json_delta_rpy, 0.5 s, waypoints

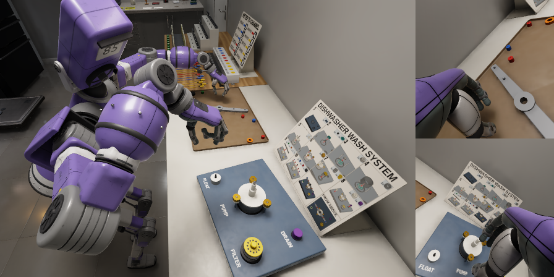R 421 -239 332, 0 0 -100, 100 0 0, 39, tips 15 20 125, 24 74 126, 6 74 126, -10 40 66. L 605 436 78, 0 0 -100, -93 36 0, 30, tips 15 -24 124, 23 -69 125, 6 -69 125, -10 -41 66. Base. Camera 359 -679 730, 11 74 -66, 99 -16 -1

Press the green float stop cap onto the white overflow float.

{"right": {"position": {"x": -0.4, "y": 0.0, "z": 0.3}, "rotation": {"roll": 0.1, "pitch": 0.2, "yaw": 0.1}, "grip": 0.42, "thumb": {"thumb_x": 0.0, "thumb_y": 0.1, "thumb_z": 0.0}, "index": {"index_x": -0.1, "index_y": 0.2, "index_z": 0.0}, "ring": {"ring_x": 0.0, "ring_y": 0.1, "ring_z": -0.3}}, "left": {"position": {"x": 0.1, "y": 0.0, "z": -0.1}, "thumb": {"thumb_x": 0.1, "thumb_y": 0.0, "thumb_z": 0.4}, "index": {"index_x": 0.0, "index_y": -0.2, "index_z": 0.0}, "middle": {"middle_x": 0.0, "middle_y": -0.2, "middle_z": 0.1}, "ring": {"ring_x": 0.0, "ring_y": 0.0, "ring_z": 0.1}}, "base": {"forward": 9.4, "left": -1.0, "turn_left": 3.0}}
